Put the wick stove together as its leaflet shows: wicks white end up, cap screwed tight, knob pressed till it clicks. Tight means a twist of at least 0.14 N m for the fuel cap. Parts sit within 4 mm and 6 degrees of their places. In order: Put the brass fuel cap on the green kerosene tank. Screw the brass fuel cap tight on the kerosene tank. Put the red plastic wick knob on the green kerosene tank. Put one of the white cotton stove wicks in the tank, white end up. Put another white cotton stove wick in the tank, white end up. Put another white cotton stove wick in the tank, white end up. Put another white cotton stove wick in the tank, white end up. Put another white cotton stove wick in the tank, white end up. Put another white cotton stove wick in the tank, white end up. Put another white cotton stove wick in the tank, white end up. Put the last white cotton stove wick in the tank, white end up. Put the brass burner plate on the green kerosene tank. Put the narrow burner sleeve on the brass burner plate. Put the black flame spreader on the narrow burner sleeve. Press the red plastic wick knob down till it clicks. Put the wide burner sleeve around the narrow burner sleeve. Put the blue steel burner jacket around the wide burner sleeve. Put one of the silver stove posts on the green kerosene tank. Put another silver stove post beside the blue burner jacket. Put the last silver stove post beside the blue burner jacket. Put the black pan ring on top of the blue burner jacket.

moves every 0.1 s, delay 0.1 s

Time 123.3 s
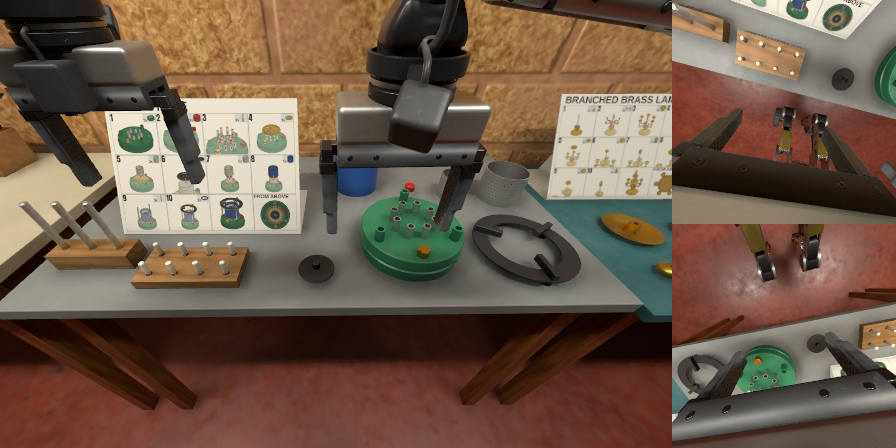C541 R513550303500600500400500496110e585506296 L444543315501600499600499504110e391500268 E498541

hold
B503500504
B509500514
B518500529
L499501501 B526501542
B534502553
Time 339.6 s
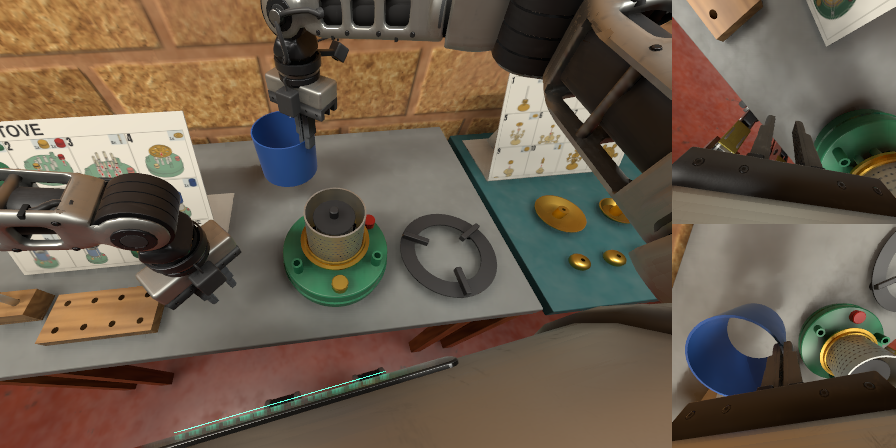C556 R487582351500600501584500445002e553521321 L452609288501600500563500577026e387529267 E486555

R518461469
R518461469
R519464466499499500500
R521469463
R523477460
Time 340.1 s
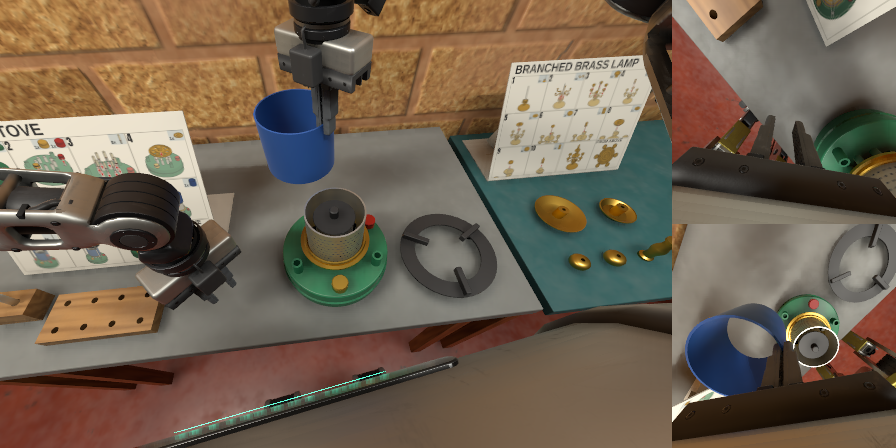C556 R497564334501600500584500446002e565512318 L452609288501600500563500577026e387529267 E486555

R524485456
R524494454
R523500456e526496489
R518506466e519497491
R511509477e512503496
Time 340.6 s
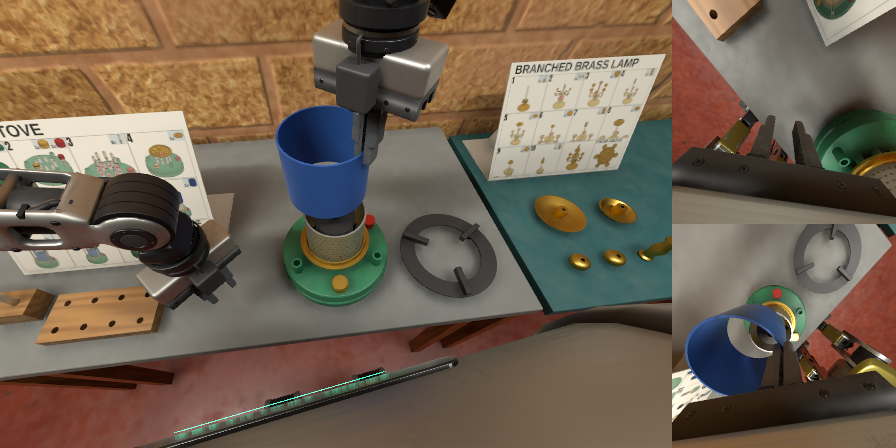C556 R510560310501600501584500446002e582507312 L452609288501600500563500577026e387529267 E486555

R505506488e506502498
R502502495
hold
R500500500500499501500
hold
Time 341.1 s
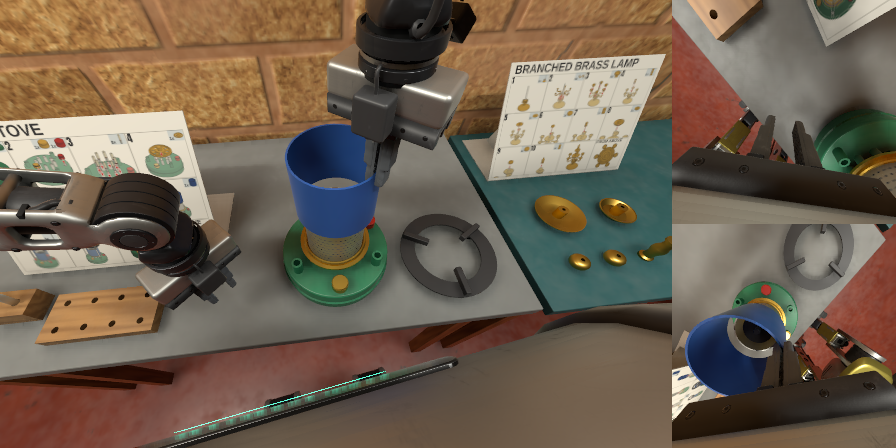C556 R512562306500600500584500446002e584508311 L452609288501600500563500577026e387529267 E486555

hold
hold
R499505500
R499512500
R499521500
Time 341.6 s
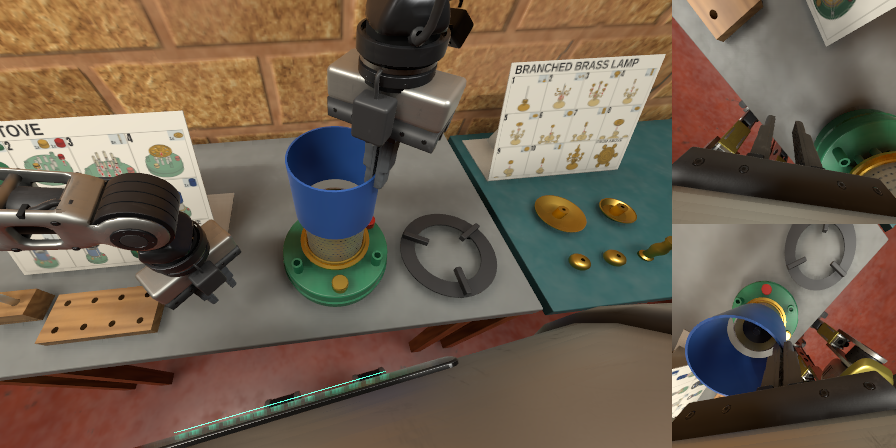C556 R512565306500600500584500446002e584509312 L452609288500600500563500577026e387529267 E486555

R500527499
R500531499
R500532500
R500529500
R500524500
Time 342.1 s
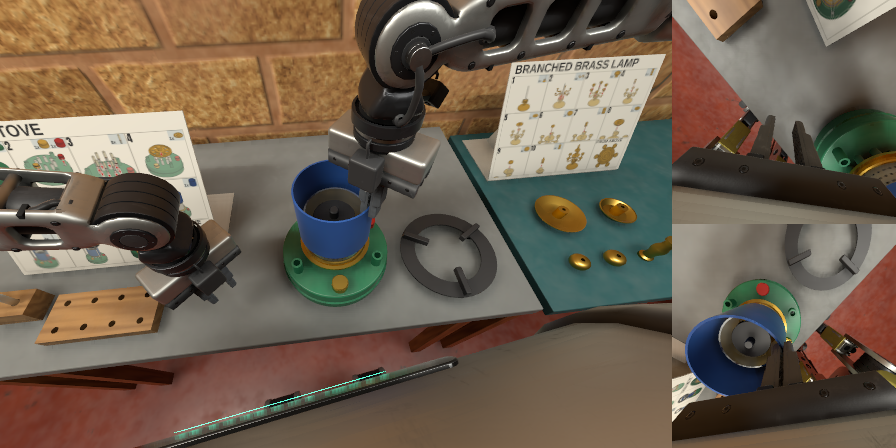C556 R512581306500600500585500447002e583517314 L452609288500600500563500577026e387529267 E486555

R500517500501500500500
R500511500
R500508500
R500506500
R500503500
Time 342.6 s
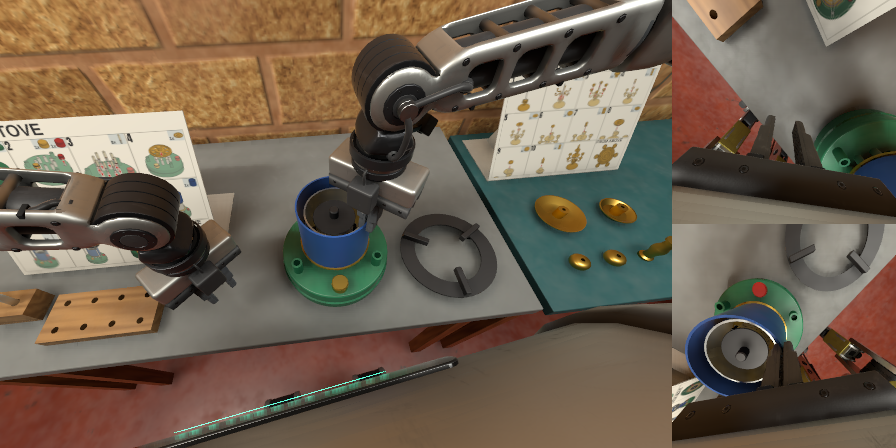C556 R512588306500600500584500446002e582520315 L452609288500600500563500577026e387529267 E486555

hold
hold
R500502500500500500512
hold
hold
hold
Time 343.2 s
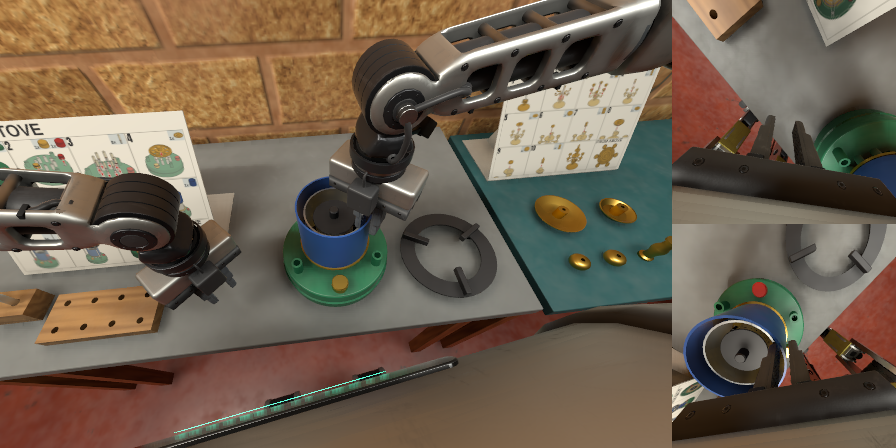C556 R512589306500600500584500447014e582521315 L452609288500600500563500577026e387529267 E486555

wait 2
R500487500 L489491500500499500503
R503475501500501500500 L476482500
R518477507500504500500e521488487 L464483499
R534486514499507500500 L455488499
R544493518499510500500 L451491499
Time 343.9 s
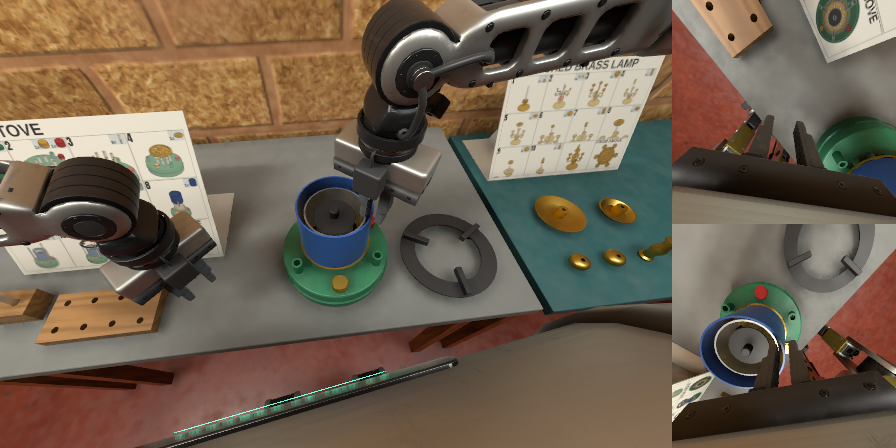C556 R517580309500600500582500443014e592517310 L439603288501600501563499578029e378526251 E486555

R547497520500512500500 L449492499e484496454
R548500520500513499500 L449493499e488498456
R549501520500515499500 L449493499
R549500520500515499500 L449492499
R548499520501514500500 L450491499
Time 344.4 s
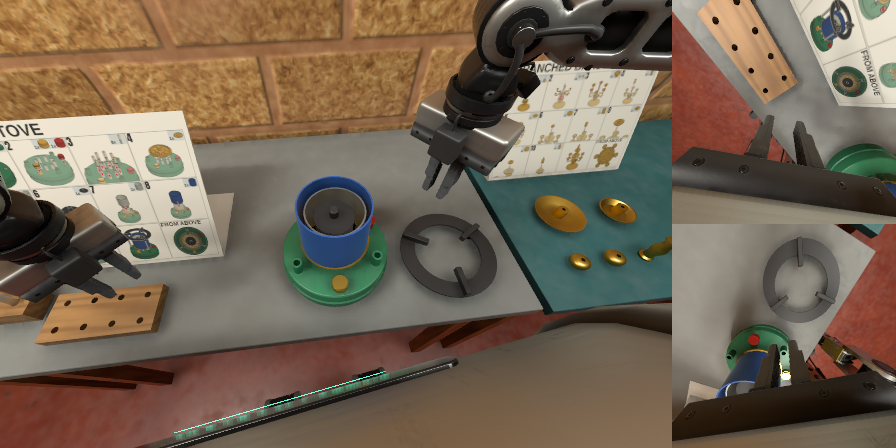C556 R544579320500600500565500424014e612523292 L411598287501600501563499578029e371526226 E486555

R548499521501513500500 L449492500
R547500520500511499500 L449492500499500501500
R538500516500507499500 L449491500
R527500511 L450491500
R514500506 L450491500
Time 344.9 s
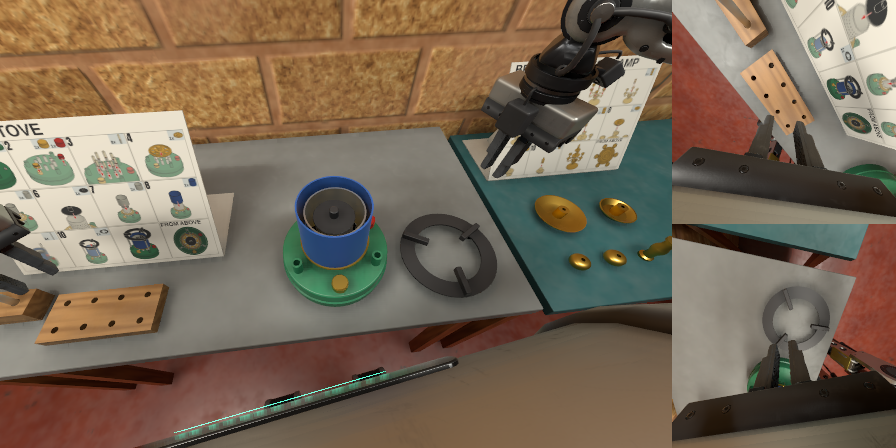C556 R566579329500600500550500413014e619527281 L385594286501600500563500578029e371529217 E486555

L449491500
L449492500
L452494500
L462498501
R500500500 L474502501e501496507
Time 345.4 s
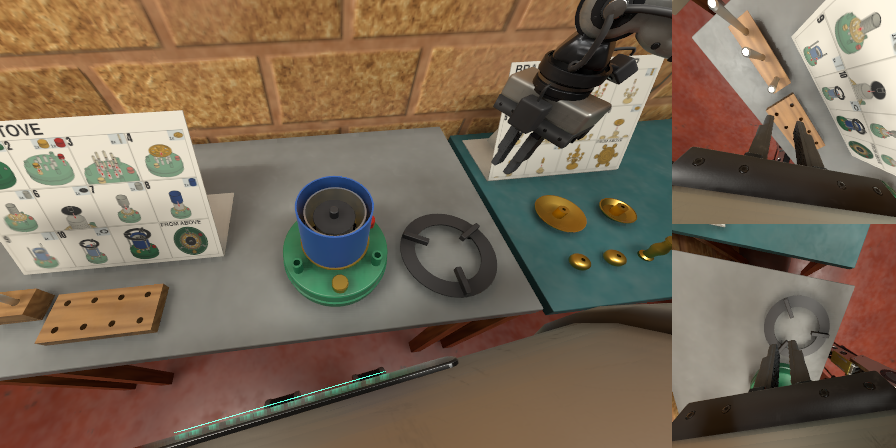C556 R570579331500600500550500413014e620527279 L358589286501600500563499578029e371529216 E486555

L486502501e500496505
L494500501e500498502
hold
hold
hold
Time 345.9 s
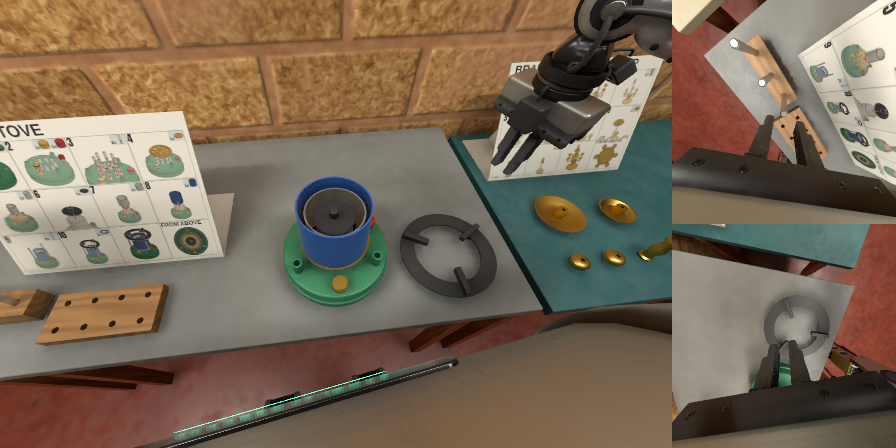C556 R569579331500600500550500413014e620527279 L350590286500600500563500578029e371528218 E486555

hold
hold
L497504501
L495508502
L497515502
L499522501
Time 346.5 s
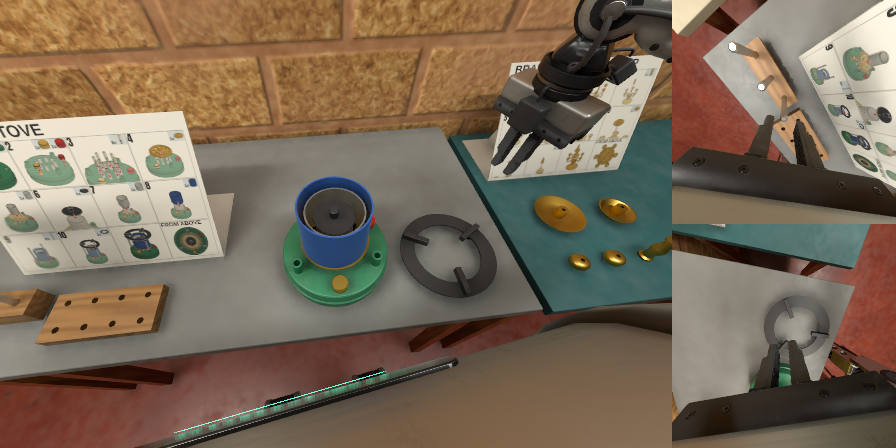C556 R569579331500600500550500413014e620527279 L349594287500600500563500578029e371528219 E486555

L500525499
L500524499
L500516500
L500507501
hold
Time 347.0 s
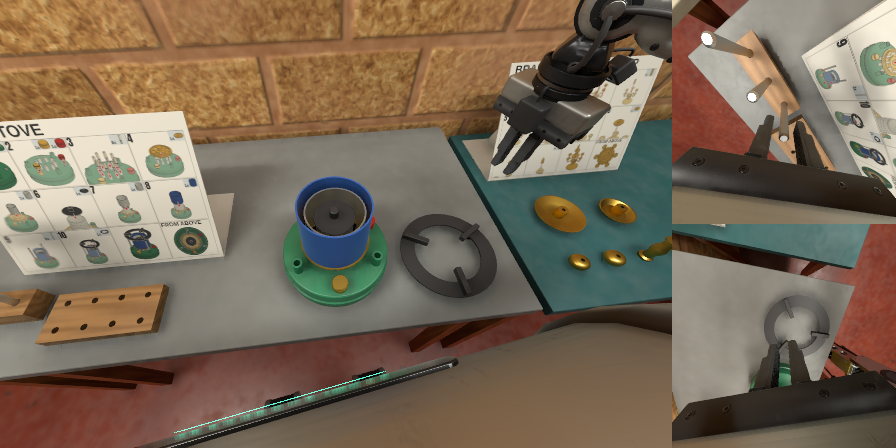C556 R570579331500600500550500413014e620527279 L349604287500600500563500578029e371530221 E486555

L500500500
L500500500500500500477
hold
hold
hold
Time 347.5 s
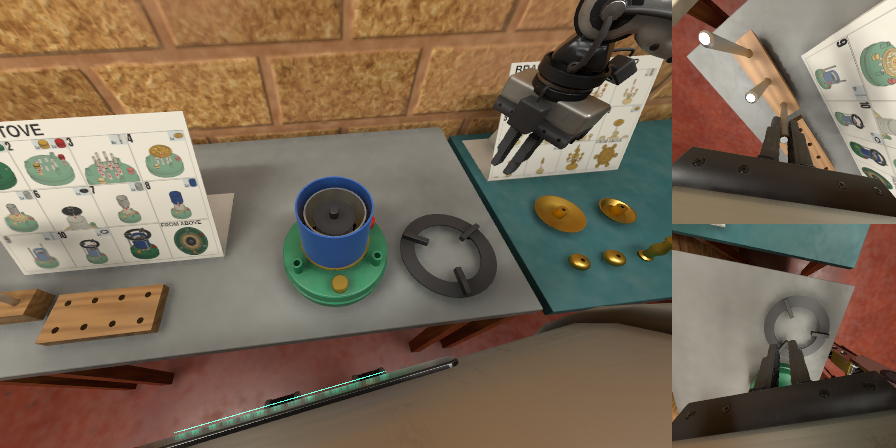C556 R569579331500600500550500413014e620527279 L349604287500600500563500578011e371530221 E486555

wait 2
L500486500
L501472500
L506466500
L515468499
L531475500
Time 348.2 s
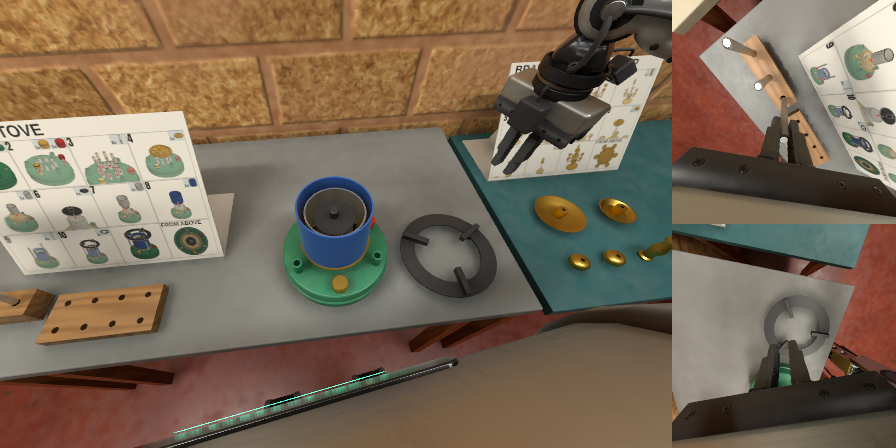C556 R569579331500600500550500413014e620527279 L351592287500600500563500578011e371529219 E486555

L546483500
L553490499
L554494499
L555496499500501499500
Re499500500 L555498500e500494508
